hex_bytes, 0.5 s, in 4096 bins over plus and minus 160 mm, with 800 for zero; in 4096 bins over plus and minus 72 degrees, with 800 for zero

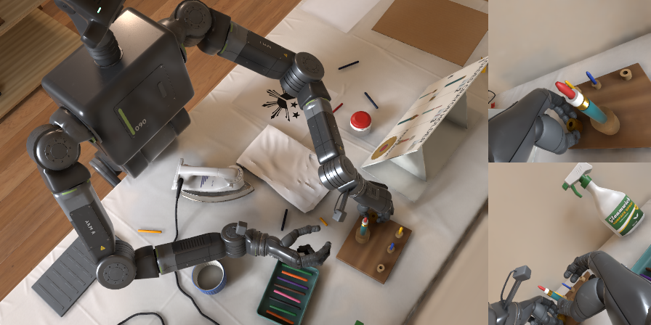R 32 1151 423, 90 0 43, 43 1 -90, 35, tips 15 22 124, 24 72 125, 6 72 125, -10 40 66, -22 39 60. L 180 1237 511, 0 100 0, -98 0 21, 17, tips 15 -31 124, 24 -64 125, 7 -61 125, -9 -40 60, -21 -39 54. Base. Camera 1270, -12 86 49, 99 14 0

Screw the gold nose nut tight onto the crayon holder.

800800800800800800A148008008008008008008008008008008008008008008007FF7F85ED7FE7FF7F2FAB8008008008008008008008008007F47F77E9800800800800800800
